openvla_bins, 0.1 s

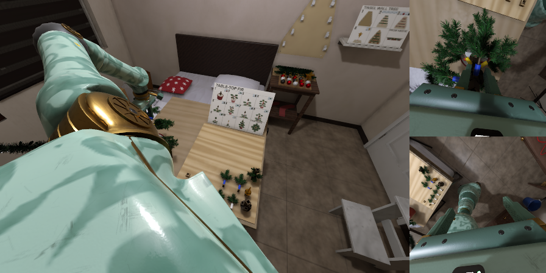R 398 184 63, 0 66 75, 56 62 -55, 110. L -285 -96 772, -2 70 72, -33 67 -66, 28. Base. Head 56 49. Camera 819, 0 -66 -75

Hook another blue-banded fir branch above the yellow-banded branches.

128 128 128 128 128 128 255 128 126 126 128 128 128 66 128 128 128 128 128
